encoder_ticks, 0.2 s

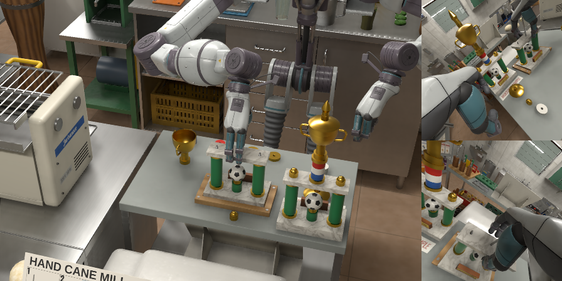R joints 69 35 -58 108 36 -90 57, 720 -80 182, 1 -1 -100, 100 0 1, 62, tips 21 16 153, 34 98 155, 9 98 154. L joints 71 72 -61 127 61 -65 38, 577 269 204, 0 0 -100, -95 33 0, 29, tips 24 -24 133, 24 -92 135, 9 -54 93. Torso joints 553. Base. Camera 2157 236 1273, -78 -22 -58, -27 96 0
2837,2441,1393,3279,2456,1019,2693,62,21,16,153,34,98,155,9,98,154,2851,2866,1350,3497,2746,1310,2476,29,24,-24,133,24,-92,135,9,-54,93,553,0,0,2048

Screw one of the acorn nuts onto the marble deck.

2837,2441,1393,3279,2456,1019,2693,63,22,17,153,34,100,155,9,100,154,2851,2866,1350,3497,2746,1310,2476,30,24,-23,134,24,-92,135,9,-55,92,553,0,0,2048
